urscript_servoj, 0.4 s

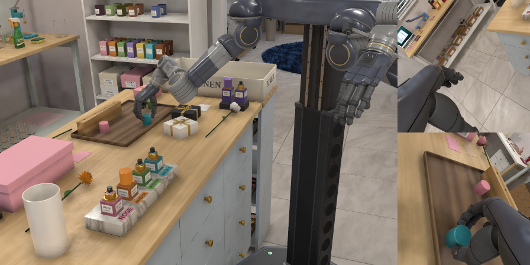R joints 29 54 87 85 -16 -97 -100, 282 -589 38, 2 0 -100, 98 -22 2, 33, tips 15 21 124, 24 69 126, 6 69 126, -10 40 66, -21 39 60. L joints 92 78 -43 113 87 -102 13, 356 400 350, 0 0 -100, -100 0 0, 96, tips 15 12 123, 21 -106 124, 4 -106 125, -13 -107 122, -28 -104 102. Torso joints 692. Base. Camera 1259 902 737, -59 -70 -40, -75 66 -3
servoj([0.5125, 0.9375, 1.5270, 1.4922, -0.2774, -1.6876, -1.7370]) # right
rq_move(168) # right
set_thumb([0.015, 0.021, 0.124]) # right
set_index([0.024, 0.069, 0.126]) # right
set_middle([0.006, 0.069, 0.126]) # right
set_ring([-0.010, 0.040, 0.066]) # right
set_little([-0.021, 0.039, 0.060]) # right
servoj([1.6109, 1.3666, -0.7453, 1.9707, 1.5098, -1.7837, 0.2264]) # left
rq_move(0) # left
set_thumb([0.015, 0.012, 0.123]) # left
set_index([0.021, -0.106, 0.124]) # left
set_middle([0.004, -0.106, 0.125]) # left
set_ring([-0.013, -0.107, 0.122]) # left
set_little([-0.028, -0.104, 0.102]) # left
set_torso([0.692])
set_base([0.000, 0.000, 0.0000])

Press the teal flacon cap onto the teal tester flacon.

servoj([0.5102, 0.9487, 1.5135, 1.5127, -0.2862, -1.7103, -1.7271]) # right
rq_move(215) # right
set_thumb([0.019, 0.058, 0.111]) # right
set_index([0.021, 0.050, 0.119]) # right
set_middle([0.005, 0.051, 0.118]) # right
set_ring([-0.010, 0.040, 0.061]) # right
set_little([-0.020, 0.039, 0.055]) # right
set_base([0.000, 0.000, 0.0002])
